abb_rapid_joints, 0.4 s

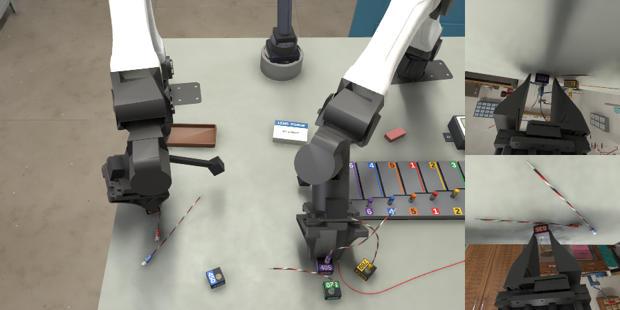R joints 2 7 120 49 112 78, 356 -314 20, 9 -36 -93, 97 23 0, 24. L joints 43 38 86 17 115 27, 494 -26 16, 71 -8 -70, 12 99 1, 42. Camera 786 -217 692, -61 8 -79, 13 99 -1
T_ROB_R: MoveAbsJ [1.7,6.9,119.8,48.6,111.5,77.7], vmax, fine, tool0;
T_ROB_R: g_MoveTo 23.8;
T_ROB_L: MoveAbsJ [42.6,38.4,85.7,16.5,115.0,26.5], vmax, fine, tool0;
T_ROB_L: g_MoveTo 41.9;

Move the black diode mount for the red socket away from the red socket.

T_ROB_R: MoveAbsJ [1.8,6.8,118.4,50.8,110.8,76.8], vmax, fine, tool0;
T_ROB_R: g_MoveTo 18.9;
T_ROB_L: MoveAbsJ [43.1,37.0,86.6,17.7,115.1,26.7], vmax, fine, tool0;
T_ROB_L: g_MoveTo 41.7;
